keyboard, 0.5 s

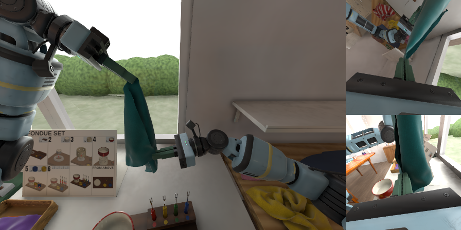R -57 306 278, -98 16 -12, -13 -1 99, 2. L -109 58 304, 77 63 11, -38 31 87, 2. Base. Head 0 29. Camera 575, 0 48 88, 100 0 0

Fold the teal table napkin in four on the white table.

R> d11 r9 w17 i2 e2 l7 x1 L> f4 w13 q17 x2
